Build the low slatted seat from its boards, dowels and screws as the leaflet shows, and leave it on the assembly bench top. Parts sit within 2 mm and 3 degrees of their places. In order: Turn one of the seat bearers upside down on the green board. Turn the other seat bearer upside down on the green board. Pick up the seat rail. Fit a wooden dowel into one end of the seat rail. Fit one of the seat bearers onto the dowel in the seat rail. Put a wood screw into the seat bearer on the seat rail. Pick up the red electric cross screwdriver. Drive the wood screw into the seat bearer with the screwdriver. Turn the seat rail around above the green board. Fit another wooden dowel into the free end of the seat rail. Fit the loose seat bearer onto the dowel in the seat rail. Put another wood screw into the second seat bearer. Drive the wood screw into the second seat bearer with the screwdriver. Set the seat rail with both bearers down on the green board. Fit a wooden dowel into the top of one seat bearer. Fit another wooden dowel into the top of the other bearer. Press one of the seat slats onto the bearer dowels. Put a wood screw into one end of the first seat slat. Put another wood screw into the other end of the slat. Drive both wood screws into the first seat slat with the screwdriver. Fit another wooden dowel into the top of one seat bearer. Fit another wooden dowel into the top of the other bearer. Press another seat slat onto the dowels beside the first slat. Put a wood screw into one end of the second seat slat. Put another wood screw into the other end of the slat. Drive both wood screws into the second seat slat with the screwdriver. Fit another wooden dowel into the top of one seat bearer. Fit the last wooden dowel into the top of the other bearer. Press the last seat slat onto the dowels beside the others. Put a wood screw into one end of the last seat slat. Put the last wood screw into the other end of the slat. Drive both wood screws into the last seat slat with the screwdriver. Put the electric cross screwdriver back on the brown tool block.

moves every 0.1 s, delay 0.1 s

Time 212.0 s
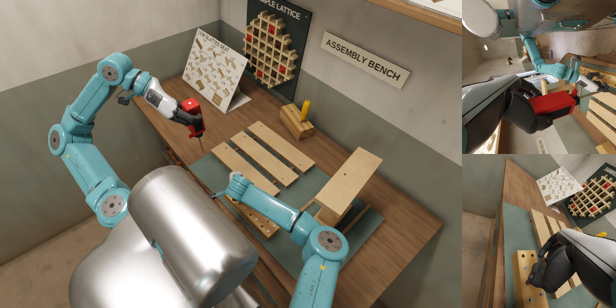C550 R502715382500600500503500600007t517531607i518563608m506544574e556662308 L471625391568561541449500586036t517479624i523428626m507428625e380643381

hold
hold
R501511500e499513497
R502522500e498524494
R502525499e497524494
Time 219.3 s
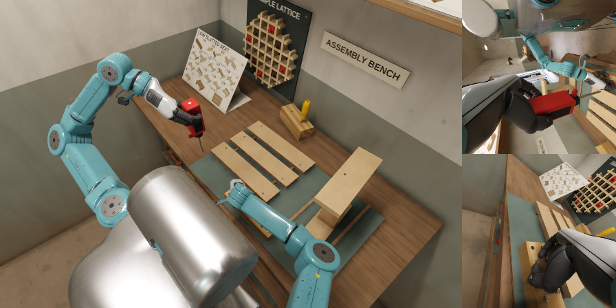C550 R502727382500600500503500600008t517530606i518563608m506543574e553675305 L471625391568561541449500586036t517479624i523428626m507428625e380643381

hold
hold
Rt500501500i499501501
hold
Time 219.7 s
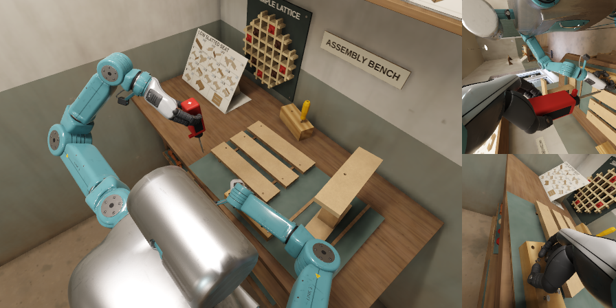C550 R502727382500600500503500600008t517530606i518564607m506543574e553675305 L471625391568561541449500586036t517479624i523428626m507428625e380643381

hold
hold
hold
hold
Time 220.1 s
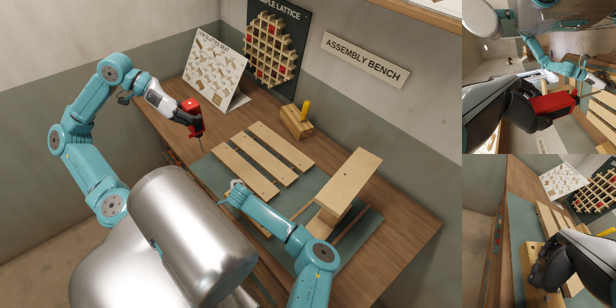C550 R502727382500600500503500600007t518531606i518563607m506543574e553675305 L471625391568561541449500586036t517479624i523428626m507428625e380643381

Ri499501502
hold
hold
Rt500499500
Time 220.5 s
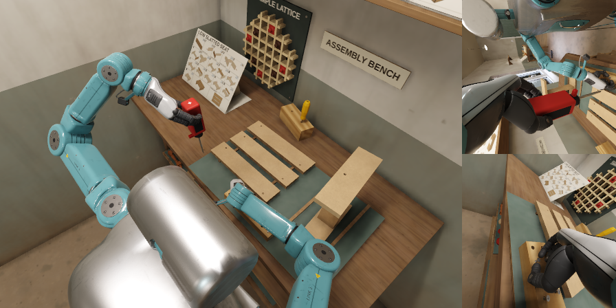C550 R502727382500600500503500600007t518531606i518563608m506543574e553675305 L471625391568561541449500586036t517479624i523428626m507428625e380643381

hold
hold
hold
hold
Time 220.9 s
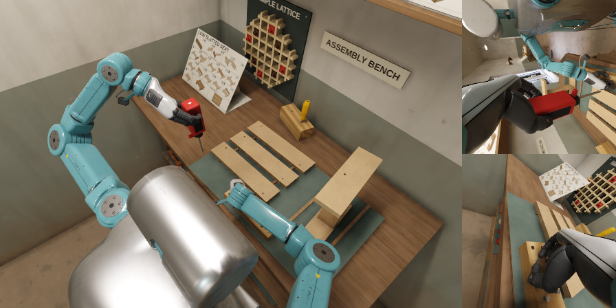C550 R502727382500600500503500600008t517531606i518563608m506543574e553675305 L471625391568561541449500586036t517479624i523428626m507428625e380643381

hold
hold
hold
hold
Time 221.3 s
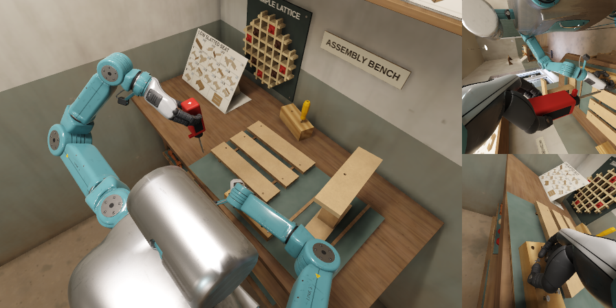C550 R502727382500600500503500600008t517531606i518563608m506543574e553675305 L471625391568561541449500586036t517479624i523428626m507428625e380643381

hold
hold
Ri500501501
hold
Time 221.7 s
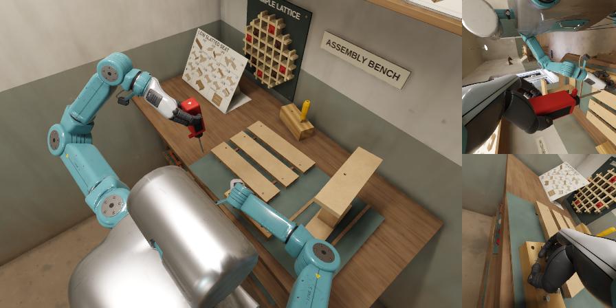C550 R502727382500600500503500600008t517531606i518563608m506543574e553675305 L471625391568561541449500586036t517479624i523428626m507428625e380643381

hold
hold
hold
Ri499501500
